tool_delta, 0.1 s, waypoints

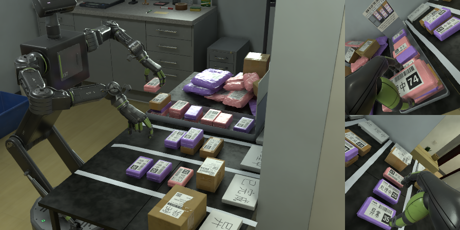R -154 888 1595, 7 100 -3, 90 -7 -43, 84, tips 14 -3 125, 23 97 125, 7 96 125, -10 40 66, -21 39 59. L -112 887 2147, 7 100 -2, -92 7 39, 64, tips 15 -7 125, 24 -85 125, 6 -86 125, -10 -43 56, -22 -41 51. Base. Camera 1073, -1 45 89, 100 2 0

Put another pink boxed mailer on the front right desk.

R500500500500500499501i500501500m500500500r500500500l500500500 L542471502500500496486t502464494i499518498m499517497r500500500l501501501 B500500500
